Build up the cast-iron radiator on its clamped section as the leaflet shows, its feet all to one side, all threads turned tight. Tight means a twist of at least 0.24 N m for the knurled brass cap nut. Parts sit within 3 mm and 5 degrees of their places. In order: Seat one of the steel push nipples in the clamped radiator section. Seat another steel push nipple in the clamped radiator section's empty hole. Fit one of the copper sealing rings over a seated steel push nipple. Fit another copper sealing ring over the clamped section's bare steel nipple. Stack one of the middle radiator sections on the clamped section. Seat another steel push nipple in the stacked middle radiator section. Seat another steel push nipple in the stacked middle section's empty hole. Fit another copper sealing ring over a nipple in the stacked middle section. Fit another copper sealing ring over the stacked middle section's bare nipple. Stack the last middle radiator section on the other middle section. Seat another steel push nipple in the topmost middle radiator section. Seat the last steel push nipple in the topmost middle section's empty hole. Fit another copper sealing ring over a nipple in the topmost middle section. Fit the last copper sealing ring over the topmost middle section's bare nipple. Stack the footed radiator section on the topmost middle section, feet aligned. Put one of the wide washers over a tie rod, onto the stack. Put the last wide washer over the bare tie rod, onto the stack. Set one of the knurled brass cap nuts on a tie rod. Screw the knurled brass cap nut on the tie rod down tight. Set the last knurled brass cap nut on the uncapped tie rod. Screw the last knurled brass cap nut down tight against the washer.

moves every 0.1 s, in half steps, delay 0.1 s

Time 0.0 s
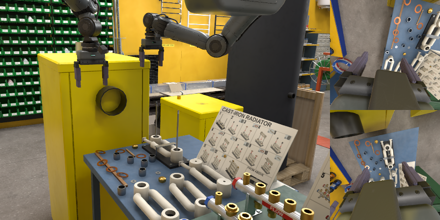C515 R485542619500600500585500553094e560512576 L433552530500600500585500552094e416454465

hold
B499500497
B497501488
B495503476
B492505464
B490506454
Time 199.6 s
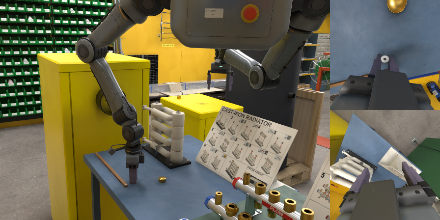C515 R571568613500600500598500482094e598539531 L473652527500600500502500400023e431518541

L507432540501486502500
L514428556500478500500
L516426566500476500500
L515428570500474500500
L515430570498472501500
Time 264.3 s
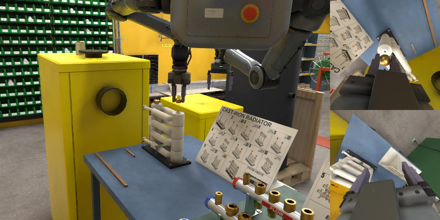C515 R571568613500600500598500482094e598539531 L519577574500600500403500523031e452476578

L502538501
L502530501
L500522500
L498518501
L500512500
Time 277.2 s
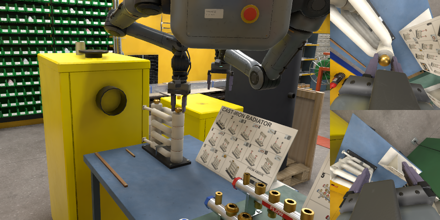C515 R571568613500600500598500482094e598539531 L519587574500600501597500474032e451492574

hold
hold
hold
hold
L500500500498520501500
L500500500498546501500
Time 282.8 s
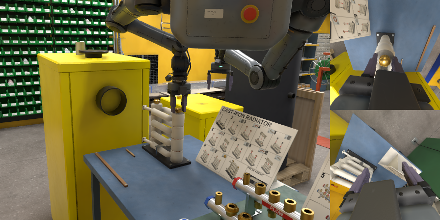C515 R571568613500600500598500482094e598539531 L519588574500600500412500453043e452488576

L500500500500400500500
L499500498500400500500
L500500500498400501500e497508497
L500500500498400501500
L502498501500400500500e501498502
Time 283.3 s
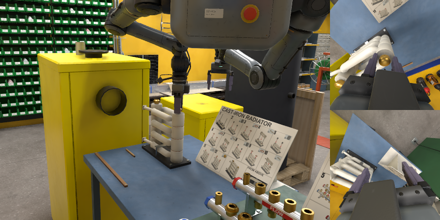C515 R571568613500600500598500482094e598539531 L519588574500600500489500401043e451491575

L499500498500400500500e503492503
L500500500500400500500
L500500500500400500500
L500500500500398500500e497508497
L498500501500402500460
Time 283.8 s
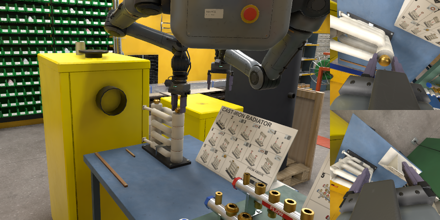C515 R571568613500600500598500482094e598539531 L519588574500600500575500434043e451492574

L501500502500422500460
L500502500498444501460
L500500500500470500500
L500500500500490500462
hold
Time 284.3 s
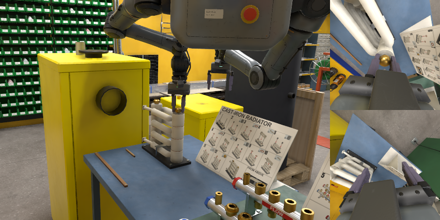C515 R571568613500600500598500482094e598539531 L519588574500600500599500483031e450494573

hold
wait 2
L500500500500524500500
L500500500500548500500
L500500500500572500500e506486507
L500500500500592500500
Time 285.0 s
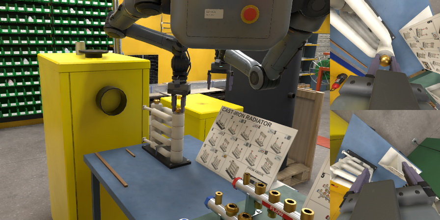C515 R571568613500600500598500482094e598539531 L519588574500600500591500459031e450494574

L500500500500598500500
L500500500500600500500
L500500500500600500500e504484507
L500500500500600500500
L500500500500600500500
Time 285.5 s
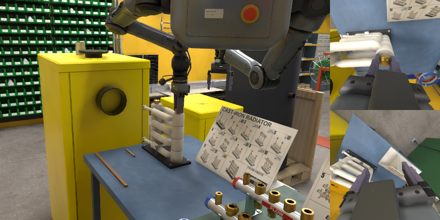C515 R571568613500600500598500482094e598539531 L519588574500600500520500402031e452490576

L500500500500602500500
L500500500500602500500e504482507
L500500500500600500500
L500500500500600500500
L501500502499600498500e505484505
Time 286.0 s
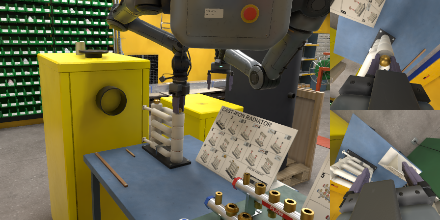C515 R571568613500600500598500482094e598539531 L519588574500600500431500428031e453487577

L501500502499600498500
L501500502500600500500
L501500502502602499500
L501500502502602499500e506480507
L501500502500600500500
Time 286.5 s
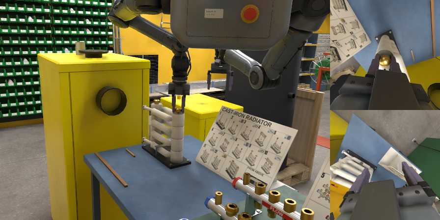C515 R571568613500600500598500482094e598539531 L519588574500600500401500516031e455483578

L501500502500600500500
L502500501500600500500
L502500501499600498500e508480506
L502500501499600498500
L502500501500600500500
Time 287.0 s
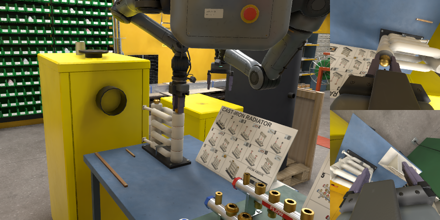C515 R571568613500600500598500482094e598539531 L519588574500600500457500590031e458478580

L502500501500600500500e505494503
L502500501499602498500e498500499
L502500499499602498500
L502500499500600500500e500502500
L502500499500600500500e498506499
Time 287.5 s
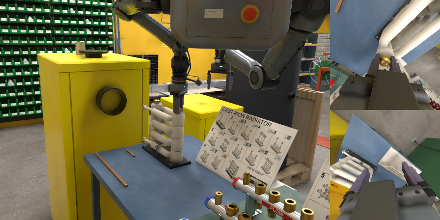C515 R571568613500600500598500482094e598539531 L519588574500600500550500587031e459475581

L502500499500598500511
L502500499500580500500
L502500499500552500500
L502500499500508500500
L500498500500466500500
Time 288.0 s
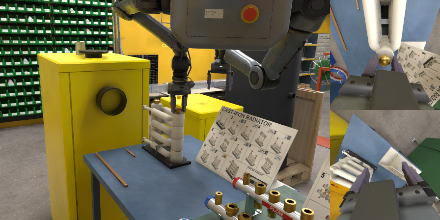C515 R571568613500600500598500482094e598539531 L519588574500600501594500535042e460475581

L498498501500432500500
L500500500500408500500
L499502498500400500500
L500500500500400500500e488514495
L498500501500400500500
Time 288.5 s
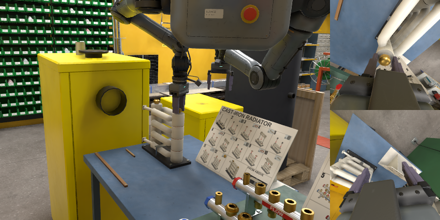C515 R571568613500600500598500482094e598539531 L519588574500600500544500590042e457479580

L501500502500400500500
L500502500500400500500
L500500500500400500500e493510496
L500500500500398500500
L500500500500398500500
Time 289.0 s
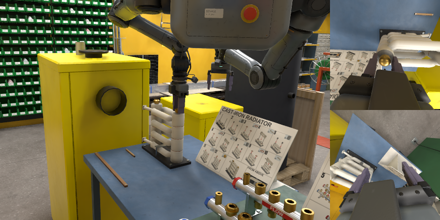C515 R571568613500600500598500482094e598539531 L519588574500600500452500587042e455483578

L500500500500400500500
L500500500500400500500
L500500500500400500500e496514495
L500500500501400502500
L500500500500400500500
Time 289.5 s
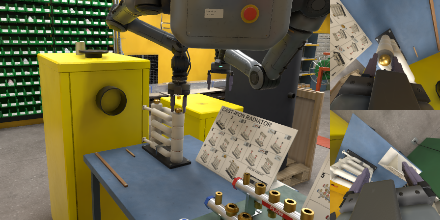C515 R571568613500600500598500482094e598539531 L519588574500600500400500509042e453487577

L500500500500400500500e496512495
L499500498500400500500
L502500499500400500500
L500502500500400500500e499510496
L498500501500400500500
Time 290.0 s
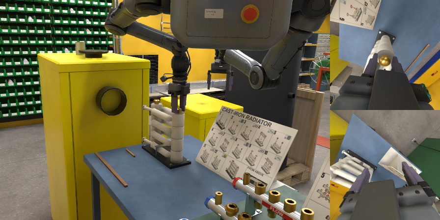C515 R571568613500600500598500482094e598539531 L519588574500600500435500424042e451491575

L500500500500400500500e502498501
L500500500500398500500e505492505
L501500502500398500500
L500500500498400501500
L499500498498400501500e502498501
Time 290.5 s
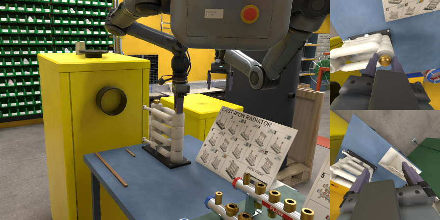C515 R571568613500600500598500482094e598539531 L519588574500600500527500404042e451492575

L500500500500400500500e504486505
L501500502500400500500
L500500500500402500460
L499500498500420500460
L499500498500444500460e500500500
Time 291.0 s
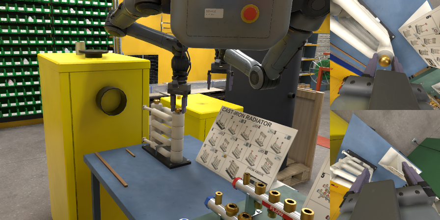C515 R571568613500600500598500482094e598539531 L519588574500600500593500464042e451492574

L500500500500470500500
hold
L500500500500500500469
hold
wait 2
L500500500500520500500
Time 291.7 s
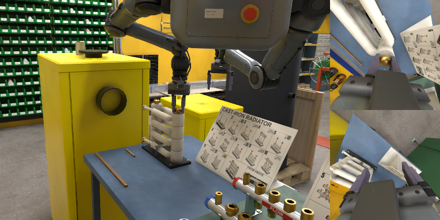C515 R571568613500600500598500482094e598539531 L519588574500600500598500482031e451492574

L500500500500546500500
L500500500500572500500
L500500500500590500500
L500500500500598500500e504484507
L500500500500600500500
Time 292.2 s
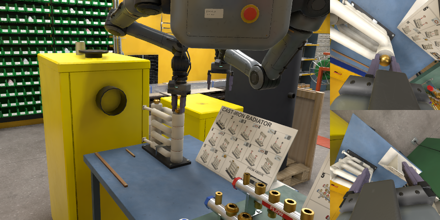C515 R571568613500600500598500482094e598539531 L519588574500600500577500436031e451491575

L500500500500600500500
L500500500500600500500
L500500500500600500500e506484507
L500500500500602500500
L500500500500602500500
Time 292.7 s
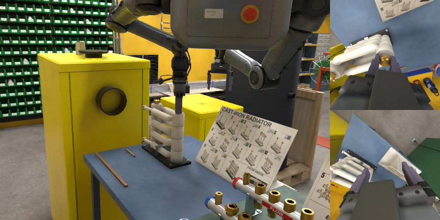C515 R571568613500600500598500482094e598539531 L519588574500600500492500400031e453488577

L500500500500600500500e506484507
L500500500500600500500
L500500500500600500500
L500500500500600500500e508482506
L500500500500600500500
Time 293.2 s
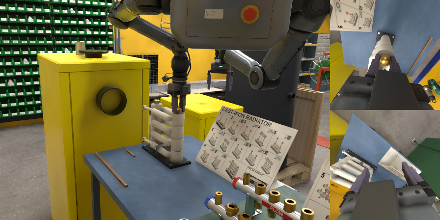C515 R571568613500600500598500482094e598539531 L519588574500600500413500450031e454484578

L500500500500600500500
L500500500500602500500e510480507
L502500499500602500500
L502500499500600500500
L502500499500600500500
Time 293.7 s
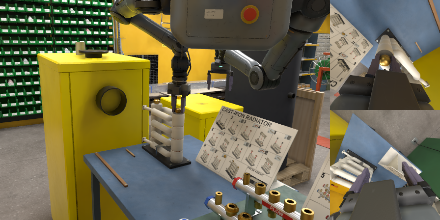C515 R571568613500600500598500482094e598539531 L519588574500600500410500543031e457479580

L502500499500600500500
L502500499500600500500e504498501
L502500499500600500500
L502500499500602500500
L502500499500602500500e496504499
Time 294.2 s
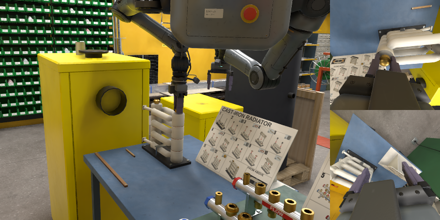C515 R571568613500600500598500482094e598539531 L519588574500600500484500599031e459476581

L502500499500600500500
L502500499500600500500
L502500499500602500500
L502500499500598500511
L502500499500580500500
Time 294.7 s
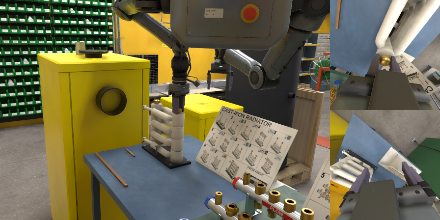C515 R571568613500600500598500482094e598539531 L519588574500600500572500569031e460475581

L502500499500554500500
L502500499500510500500
L502500499500466500500
L498500501500432500500
L498500501500410500500e486514496
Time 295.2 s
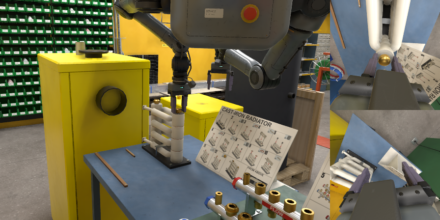C515 R571568613500600500598500482094e598539531 L519588574500600500589500546042e461474582

L498500501500402500500
L500500500500402500500
L500500500500402500500
L500500500500402500500e495514495
L500500500500402500500
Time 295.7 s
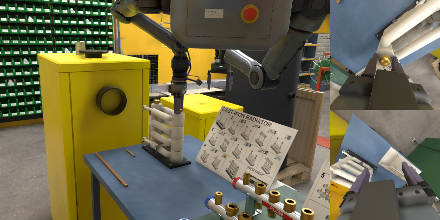C515 R571568613500600500598500482094e598539531 L519588574500600500518500598042e457479580

L501500502500400500500
L500502500500400500500
L500500500500402500500e495514495
L500500500500402500500
L500500500500402500500
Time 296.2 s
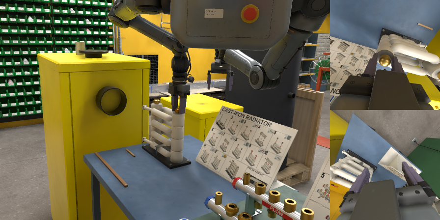C515 R571568613500600500598500482094e598539531 L519588574500600500431500572042e455483578

L500500500500402500500
L500500500500402500500e495510495
L500500500500400500500
L500500500500400500500
L500502500498402501500
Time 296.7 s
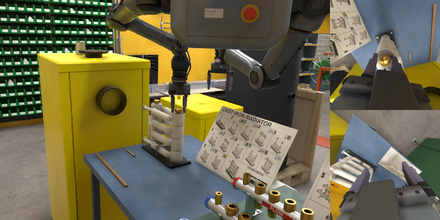C515 R571568613500600500598500482094e598539531 L519588574500600500401500485042e453487577

L500500500500406500460e497510497
L500500500500422500460
L500500500500444500460
L500500500500470500500
L500500500500492500469
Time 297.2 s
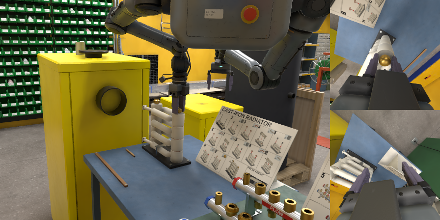C515 R571568613500600500598500482094e598539531 L519588574500600500440500420032e451490575

hold
L500500500500500500500
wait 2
L500500500500522500500
L500500500500544500500
L500500500500562500500
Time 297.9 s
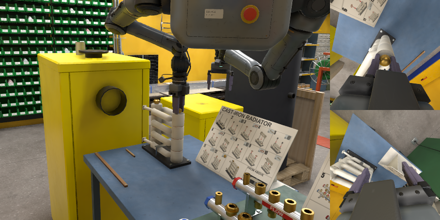C515 R571568613500600500598500482094e598539531 L519588574500600500438500421031e451490575

L500500500500572500500e508486506
L500500500500576500500
L500500500500574500500
L500500500500556500500
L500500500500536500500
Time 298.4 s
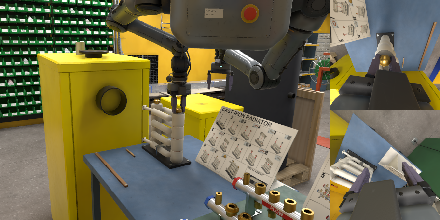C515 R571568613500600500598500482094e598539531 L519588574500600500403500474031e453487577

L500500500500528500500
L500500500500528500500
L500500500500494500500
hold
hold
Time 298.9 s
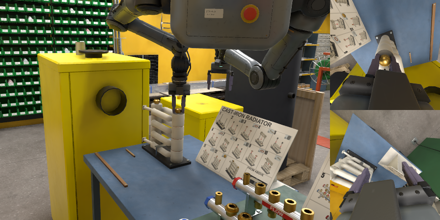C515 R571568613500600500598500482094e598539531 L519588574500600500400500493031e453487577

hold
hold
L500500500500518500500
L500498500500540500500
L500498500500558500500
L500496500500566500500
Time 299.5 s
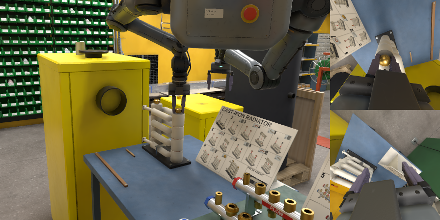C515 R571568613500600500598500482094e598539531 L519588574500600500400500504031e453487577

L500496500500554500500e504486505
L500496500500536500500
L500496500500528500500
L500496500500526500500
L500500500500492500500
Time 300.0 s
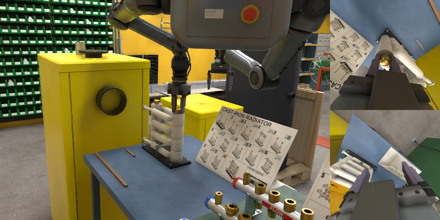C515 R571568613500600500598500482094e598539531 L519588574500600500410500544031e454485578

hold
hold
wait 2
L500500500500498500514
hold
hold
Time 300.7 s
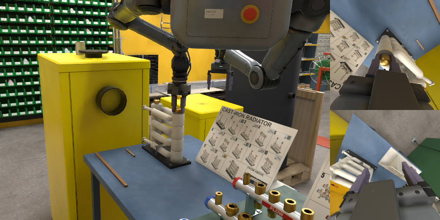C515 R571568613500600500598500482094e598539531 L519588574500600500409500542030e454485578

hold
hold
hold
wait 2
L499472511500500500540
L498444521500500500540
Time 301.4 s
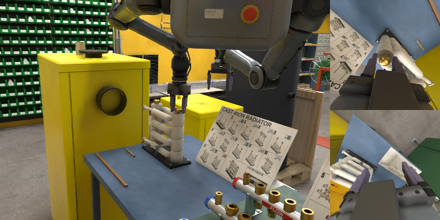C515 R571568613500600500598500482094e598539531 L519588574500600500409500541045e454485578

L488424530500500500540
L478416533500500500540e470440490
Re500500500 L470414535500500500530e473422487
L470416535e477424484
L479428529e481440484
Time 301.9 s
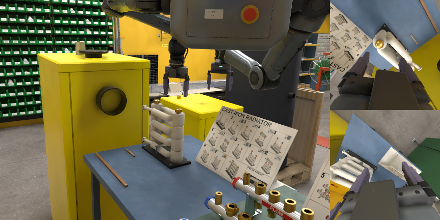C515 R571568613500600500598500482094e598539531 L515568582500600500409500541093e447470575

L484448519e488454487
L492474508e496472493
L497492503
hold
hold
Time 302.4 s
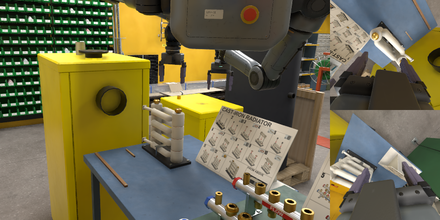C515 R571568613500600500598500482094e598539531 L511556586500600500409500541094e444460572

hold
hold
hold
hold
hold
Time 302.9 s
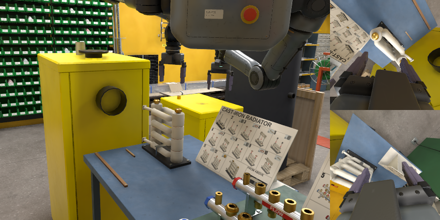C515 R571568613500600500598500482094e598539531 L511556586500600500409500541094e444460572

hold
hold
hold
hold
hold
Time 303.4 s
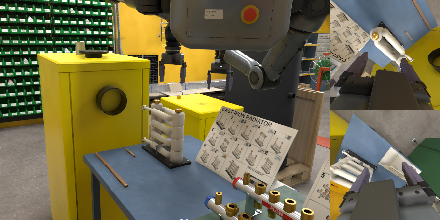C515 R571568613500600500598500482094e598539531 L511556586500600500409500541094e444460573

done
